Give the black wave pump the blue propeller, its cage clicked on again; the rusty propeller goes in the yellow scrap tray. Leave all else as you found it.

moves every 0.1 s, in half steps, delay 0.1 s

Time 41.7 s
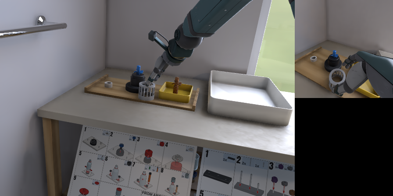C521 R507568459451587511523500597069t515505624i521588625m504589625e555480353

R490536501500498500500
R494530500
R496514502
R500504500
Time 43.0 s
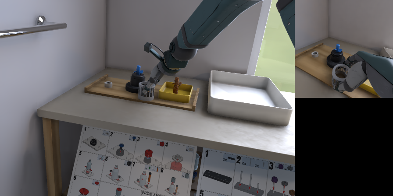C521 R506574460451587511523500597050t515513625i521578626m504578625e554482356

Ri499492499m500497499
R500494500t500516498i499488498m500493499
R500476500i500487498m500492499
R500452500
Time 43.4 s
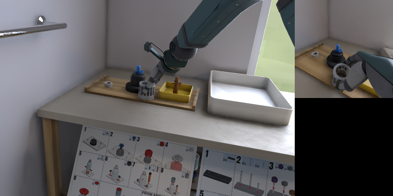C521 R506572460451587511523500597047t515515625i521577625m504578625e554482355

R498424502
R495410512
R484412535
R474428560
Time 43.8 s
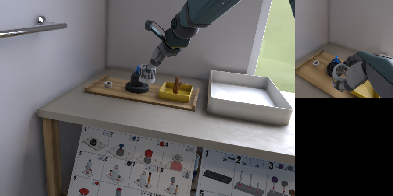C521 R504554463451587511523500597047t515515625i521576625m504577625e555479352

R467452577
R467472577
R476494556
R486506533
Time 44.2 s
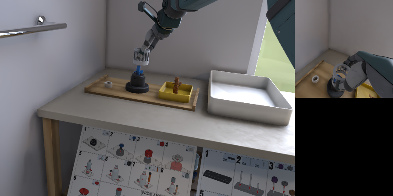C521 R498548478452587510522501598047t515515625i521576625m504577625e551489362

R493506515
hold
R500500500502500500500
hold
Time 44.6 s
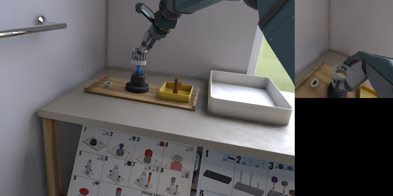C521 R497549480451587511522500598047t515515625i521576625m504577625e550491364

R502502500
R500512500498498496500
R500524502498496494500
R500538502498496494500
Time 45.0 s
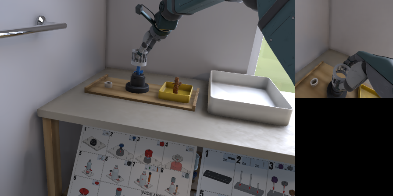C521 R497551480453588509520501598047t515515625i521576625m504577625e550492365

R500540500
R500534500
R500526500
R500522500
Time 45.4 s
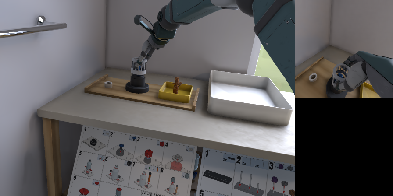C521 R497559480454588508520501598047t515515625i521576625m504577625e549494367

R500516500
R500508500
hold
hold
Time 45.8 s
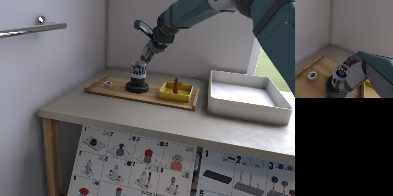C521 R497561480454588508520501598047t515515625i521576625m504577625e549495367

hold
Rt501526494i499484497m500491498
R500504500t502535490i499478495m500488497
R500512500t502536490i499477495
R500516500m500487497
R500520500i500477494
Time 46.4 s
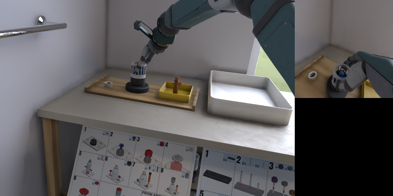C521 R497562480454588509520501598045t515516624i521576625m504577625e549495367

R500526502
R500530502
hold
Rt502535490
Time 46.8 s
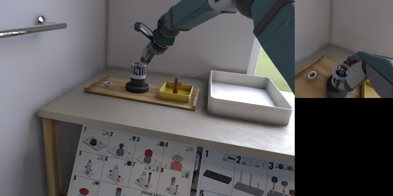C521 R497563480454588509520500598045t516515624i522575625m505576625e549495367

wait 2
R500518500
R500508500
R500500500
R500494500
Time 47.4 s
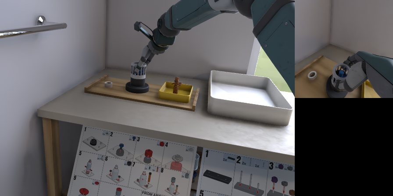C521 R497562480454588508519501598045t516516624i522575625m505576625e549495367

R500494500
hold
hold
Rt502519497i499489498m500494498
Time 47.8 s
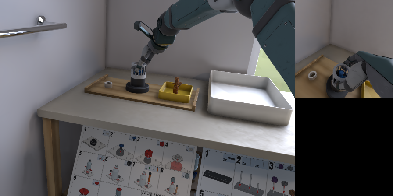C521 R497562480454589508519501598046t515515624i521575625m504577626e549495367

Rt501500500i500500501m500499500
Rt500498500i500502500m500502500
Rt501496500i500504500m500504500
Rt501491499i500510499m500510499
Rt501485499i500519499m500515499
Rt500489500i500514500m500512500
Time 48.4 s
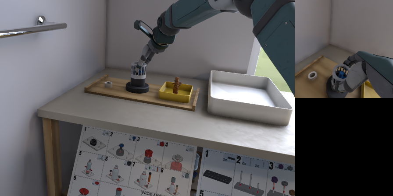C521 R497561480454588508520501598060t516508624i521582625m504584625e549495367

Rt500495500i500507500m500506500
hold
Rt500502500i500498500
R502492500
R504476500
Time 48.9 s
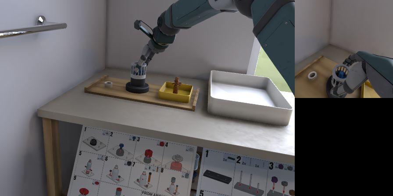C521 R497561480454588508520501598077t515501624i521593625m504592625e549494367

R512456497
R522438496500502500500
R530428494500504500500
R534426494500504500500
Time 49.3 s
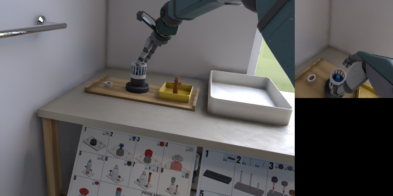C521 R501550480454589509521501598076t515501624i521592625m504592625e552490364

R530438494500504500500
R522456496
R514474499498502500500
R506488500
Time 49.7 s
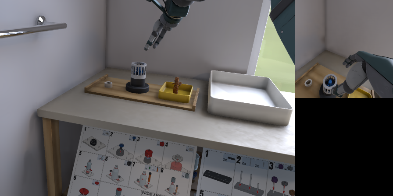C521 R506538479455589510523501597076t515501624i521592625m504592625e554486361

R502498500500500500500
hold
hold
hold
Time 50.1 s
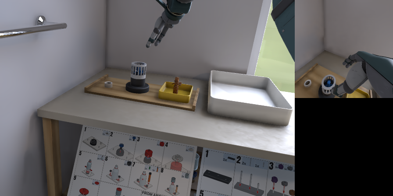C521 R507538479455589510524501597076t515501624i521592625m504592625e555486361

hold
hold
hold
hold
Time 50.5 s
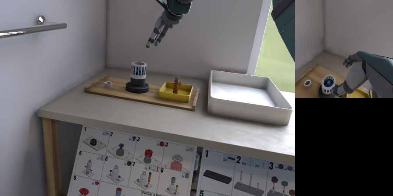C521 R507538479455589510524501597076t515501624i521592625m504592625e555486361

hold
hold
hold
hold
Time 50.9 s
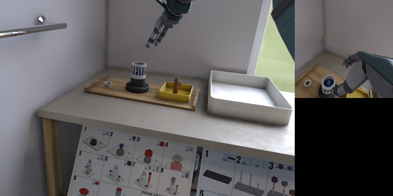C521 R507538479455589510524501597076t515501624i521592625m504592625e555486361

done
